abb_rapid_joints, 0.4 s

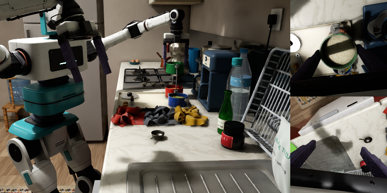R joints 139 45 -109 96 -72 88 -133, 508 -240 270, 38 0 -93, 0 100 0, 128. L joints 129 58 -114 71 106 -106 -45, 479 458 195, 0 0 -100, 83 55 0, 101. Torso joints 335. Base. Camera 1061 -867 446, -48 83 -29, 86 50 0
T_ROB_R: MoveAbsJ [138.7,45.1,-109.3,95.6,-71.6,88.5,-133.2], vmax, fine, tool0;
T_ROB_R: g_MoveTo 128.0;
T_ROB_L: MoveAbsJ [129.1,58.0,-113.9,71.2,105.8,-106.1,-45.3], vmax, fine, tool0;
T_ROB_L: g_MoveTo 100.6;
Set_torso [334.6];
Set_base [0.0,0.0,0.0];

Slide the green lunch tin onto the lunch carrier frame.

T_ROB_R: MoveAbsJ [138.7,45.2,-109.3,95.6,-71.6,88.5,-133.1], vmax, fine, tool0;
T_ROB_L: MoveAbsJ [128.2,58.8,-113.8,72.6,105.4,-105.0,-44.8], vmax, fine, tool0;
T_ROB_L: g_MoveTo 90.6;
Set_base [-0.1,0.0,0.0];
